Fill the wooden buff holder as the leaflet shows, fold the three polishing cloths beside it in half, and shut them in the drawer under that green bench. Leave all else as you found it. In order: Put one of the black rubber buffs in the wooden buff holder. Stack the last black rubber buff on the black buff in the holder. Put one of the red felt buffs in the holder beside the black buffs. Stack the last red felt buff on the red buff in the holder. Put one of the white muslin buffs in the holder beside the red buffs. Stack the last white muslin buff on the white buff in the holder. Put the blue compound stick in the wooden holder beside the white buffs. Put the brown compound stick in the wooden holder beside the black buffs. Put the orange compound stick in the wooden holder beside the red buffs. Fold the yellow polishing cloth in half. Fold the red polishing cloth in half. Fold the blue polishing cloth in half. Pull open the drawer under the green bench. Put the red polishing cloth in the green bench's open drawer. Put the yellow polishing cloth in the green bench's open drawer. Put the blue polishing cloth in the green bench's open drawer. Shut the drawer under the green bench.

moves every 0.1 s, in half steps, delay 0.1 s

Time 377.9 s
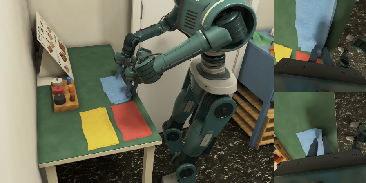C534 R478693582471595491591530529018e550633637 L492693539471595491591531528018e510620472

R504490502 L510464501501500494500
R504486502 L511456493503500492500
R504484500 L512454483503500490504
R504482500500502502500 L511462459501500490500
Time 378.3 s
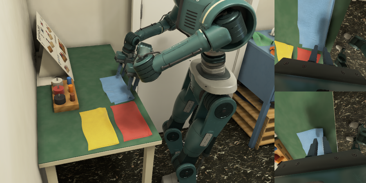C534 R479691582471595491591530529018e550632638 L494685538475597492592526529018e508617468

R506480503 L510476437501500492508
R506478503500500500500 L507486424501500492500
R506478501 L505490422501500492504
R504478500 L505490422503500492500
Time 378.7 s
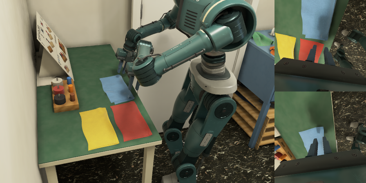C534 R480687582470595491591531528018e550630640 L496679525481598493593520529030e509613452

R502478502 L507490424503500494503
R500478502500500502500 L505490422501500494500
R500482502500500504504 L505492422501500492504
R498486500497500508500 L505492422501500492500
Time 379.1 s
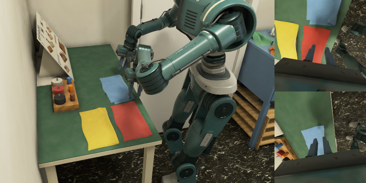C534 R481682583469595491590532528018e550628641 L497677508486599495594515530037e514609435

R496488500497500510504 L505490422501500494503
R498488502497500510500 L505490422503500494500
R496488502497500510503 L503492422503498494500
R496490502497500510500 L501496422501498494500
